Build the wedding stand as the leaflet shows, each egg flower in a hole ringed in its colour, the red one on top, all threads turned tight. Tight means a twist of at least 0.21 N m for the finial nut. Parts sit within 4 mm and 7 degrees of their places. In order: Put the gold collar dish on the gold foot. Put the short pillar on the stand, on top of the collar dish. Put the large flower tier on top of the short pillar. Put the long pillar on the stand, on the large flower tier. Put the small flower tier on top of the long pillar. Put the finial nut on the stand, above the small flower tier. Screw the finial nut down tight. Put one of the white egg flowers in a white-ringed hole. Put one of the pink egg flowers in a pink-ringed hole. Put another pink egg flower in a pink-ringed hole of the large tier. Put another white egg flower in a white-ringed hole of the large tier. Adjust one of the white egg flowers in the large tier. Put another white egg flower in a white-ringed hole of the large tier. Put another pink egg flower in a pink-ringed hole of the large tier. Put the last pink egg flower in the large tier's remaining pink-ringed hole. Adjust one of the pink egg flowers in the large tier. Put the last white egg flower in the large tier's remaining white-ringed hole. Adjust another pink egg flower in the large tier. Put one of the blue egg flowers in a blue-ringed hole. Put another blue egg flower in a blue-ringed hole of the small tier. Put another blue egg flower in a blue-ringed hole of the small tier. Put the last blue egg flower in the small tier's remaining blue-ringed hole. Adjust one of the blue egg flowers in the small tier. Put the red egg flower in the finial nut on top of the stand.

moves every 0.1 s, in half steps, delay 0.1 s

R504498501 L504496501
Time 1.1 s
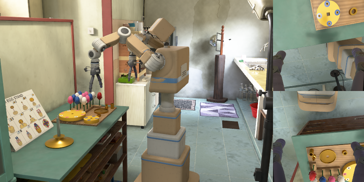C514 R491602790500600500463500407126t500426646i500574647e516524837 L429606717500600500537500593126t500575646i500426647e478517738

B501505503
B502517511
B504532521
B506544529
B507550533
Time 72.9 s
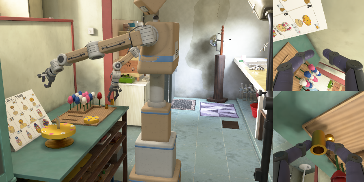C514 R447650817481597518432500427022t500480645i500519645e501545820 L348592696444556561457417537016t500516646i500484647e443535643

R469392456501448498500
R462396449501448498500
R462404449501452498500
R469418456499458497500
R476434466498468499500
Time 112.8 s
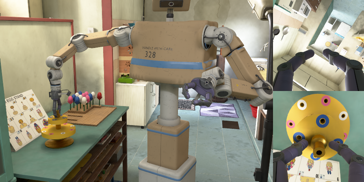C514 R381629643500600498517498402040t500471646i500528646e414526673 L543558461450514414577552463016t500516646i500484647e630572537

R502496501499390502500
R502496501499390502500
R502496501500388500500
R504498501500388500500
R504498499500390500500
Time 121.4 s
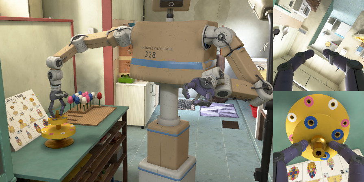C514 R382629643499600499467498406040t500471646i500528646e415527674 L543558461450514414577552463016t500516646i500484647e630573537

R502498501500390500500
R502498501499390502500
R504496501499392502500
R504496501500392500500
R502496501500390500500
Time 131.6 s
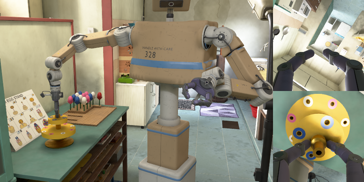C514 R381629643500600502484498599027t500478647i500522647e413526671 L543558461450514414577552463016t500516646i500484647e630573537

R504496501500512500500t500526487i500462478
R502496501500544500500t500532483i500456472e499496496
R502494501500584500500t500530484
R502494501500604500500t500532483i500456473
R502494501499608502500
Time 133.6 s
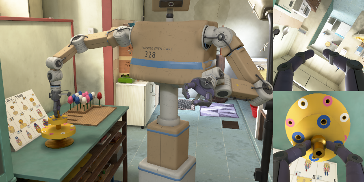C514 R381630643499600499485498401023t500480645i500520646e414527674 L543558461450514414577552463016t500516646i500484647e631573537

R504494499500608500500
R504494499500606500500
R504494499500604500500
R504494499500606500500
R504494499500606500500
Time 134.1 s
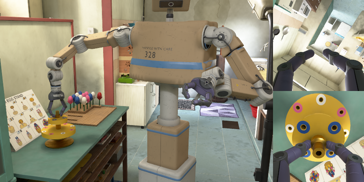C514 R381630643499600500409499459023t500480645i500520646e415528673 L543558461450514414577552463016t500516646i500484647e631573537

R504494499500606500500
R504494499500598500500
R504494501500564500500
hold
R503494499500504500500
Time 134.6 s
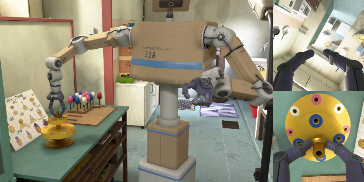C514 R381630643499600501406499535023t500480645i500520646e415529673 L543558461450514414577552463016t500516646i500484647e631572537

hold
hold
R504494501t500524489i500465482
Rt500509497i500487496
R504496501t500499500i500501500
R504496501500492500500t500497500i500503500
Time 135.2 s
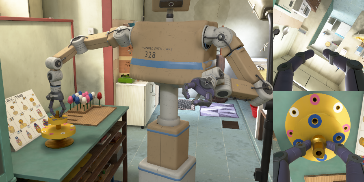C514 R381630643499600501406499535026t500479645i500521646e415529673 L543558461450514414577552463016t500516646i500484647e631573537

R504496501500454500500t500495500i500504500
R504496501500414500500t500494500i500505500
R504496501500394500500i500505500
R504496501500390500500t500498501
R504498501500390500500t500499501
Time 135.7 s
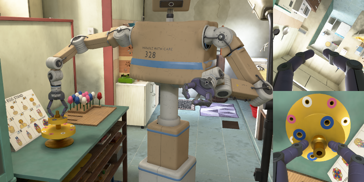C514 R382630643498600500407499463039t500472645i500528646e415528674 L543558461450514414577552463016t500516646i500484647e630573537

R502498501500390500500
R502496501500390500500
R504496501500390500500
R504496501500392500500
R502496501500390500500
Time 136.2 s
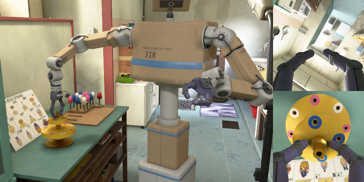C514 R382630643499600499484499401040t500471646i500529646e415527674 L543558461450514414577552463016t500516646i500484647e630573537

R502496501500392500500e496494492
R504496501500392500500
R502496501500388500500
R503498503500390500500
R502496501500390500500
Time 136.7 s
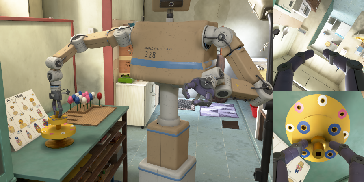C514 R382630643501600499576498435040t500471646i500529646e414527673 L543558461450514414577552463016t500516646i500484647e630573537

R503496499500390500500
R504496499500390500500
R504496501500390500500
R502496501499390502500
R502498501499392502500
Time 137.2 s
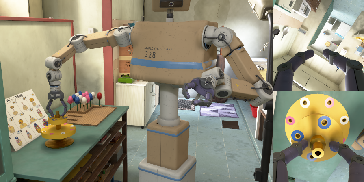C514 R382630643502600500595498532040t500471646i500529646e414527672 L543558461450514414577552463016t500516646i500484647e630573537

R504498501500390500500
R504496501500390500500
R502496501500392500500
R502496501500390500500
R503496499499392502500
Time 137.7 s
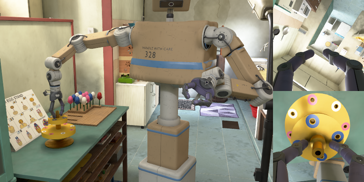C514 R382630643502600502521498598040t500471646i500529646e413527671 L543558461450514414577552463016t500516646i500484647e630573537

R504496501499390502500
R504496501500390500500
R504496501500400500500
R502496501500436500500e498492495
R502496501500476500500
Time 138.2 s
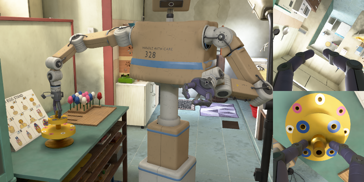C514 R382630643500600502438498578040t500471646i500529646e413525671 L543558461450514414577552463016t500516646i500484647e630573537

R503496499
hold
R504498501500502500500t500506500i500495501
R504496501500510500500t500512500i500489501
R502496501500518500500t500512500i500488500
R501496503499520502500t500506500i500494500
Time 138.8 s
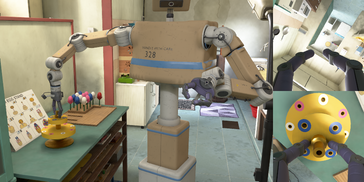C514 R382630643500600502440499580027t500479647i500523647e413525671 L543558461450514414577552463016t500516646i500484647e630572537

R501496503499520502500t500507497i500490496
Rt500519491i500473488
R502498501500512500500t500530484i500460477
R502496501500546500500t500532483i500458475
R501494503500586500500t500533482i500456472
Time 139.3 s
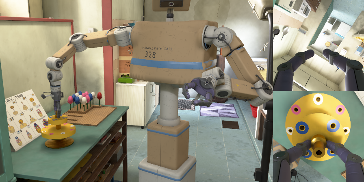C514 R382630643500600502456499590023t500481646i500520646e413525671 L543558461450514414577552463016t500516646i500484647e630572537

R501494503500604500500i500455472
R501494503500610500500
R503494503500610500500
R503494503502610501500
R502494505502608501500
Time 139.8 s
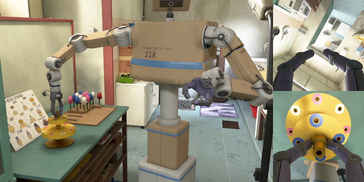C514 R382630643501600501548499588022t500481646i500520646e413527671 L543558461450514414577552463016t500516646i500484647e630572537

R502494505500608500500
R502494505500610500500
R504494506500608500500
R504494506500610500500
R504494506500608500500
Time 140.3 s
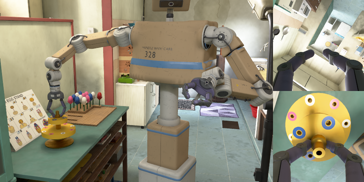C514 R381630643501600499600499506022t500481646i500520646e414527672 L543558461450514414577552463016t500516646i500484647e631572537

R505494504501608498500
R507494504501608498500
R507494504500608500500
R507496504500606500500
R508494503501608498500
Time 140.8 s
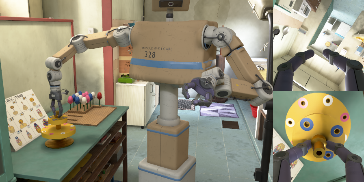C514 R381630643500600498559498419022t500481646i500520646e415527674 L543558461450514414577552463016t500516646i500484647e631572537

R508494503501610498500
R508496503500610500500e497496497
R508494501500606500500
R506494500500584500500
R506494500501560498500
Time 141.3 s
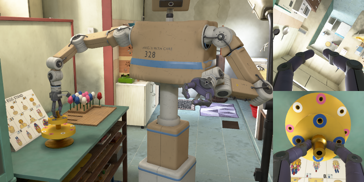C514 R381630643498600499465498406022t500481646i500520646e415527674 L543558461450514414577552463016t500516646i500484647e631572537

R506494500501548498500
R506494500500544500500
R506494500500534500500
R506494500500524500500
R504494499500518500500
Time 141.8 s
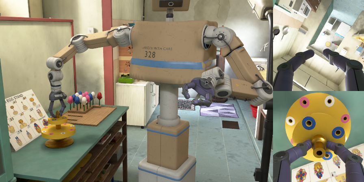C514 R381630644498600500432499426022t500481646i500520646e415527674 L543558461450514414577552463016t500516646i500484647e631572537

R504494499500516500500
R504496501500496500500
hold
hold
hold
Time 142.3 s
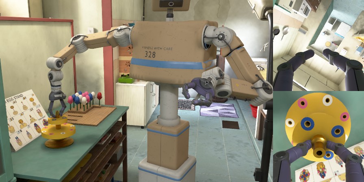C514 R381630644498600500431498428022t500481646i500520646e415527674 L543558461450514414577552463016t500516646i500484647e631572537

hold
R504496501500504500500
R504496501500508500500
R504496501500510500500
R504496501500510500500
R504496501500512500500
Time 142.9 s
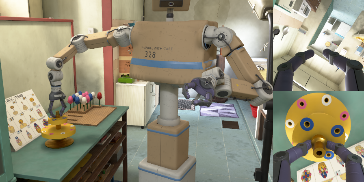C514 R381630644498600499427498431022t500481646i500520646e415527674 L543558461450514414577552463016t500516646i500484647e630572537

R504496501500512500500
R504496501500498500500
hold
hold
hold
